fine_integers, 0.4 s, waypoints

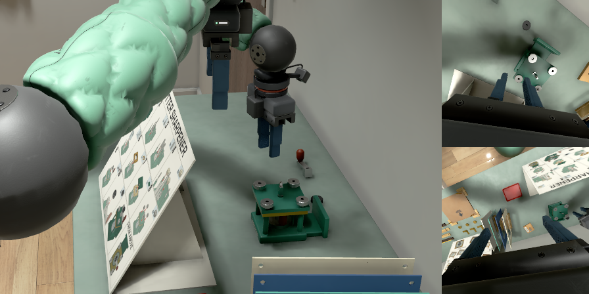R 721 -84 442, 0 0 -100, 0 100 0, 110. L 856 254 162, 2 1 -100, 38 -93 0, 33. Camera 646 -1041 845, 8 88 -46, 100 -7 2
72149,-8446,44240,-5,-31395,36,11000,85571,25376,16223,-30738,-6052,-383,3313

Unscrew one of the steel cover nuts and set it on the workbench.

72176,-8430,44287,-5,-31393,38,11000,84040,23384,16942,-31247,2980,-133,3313
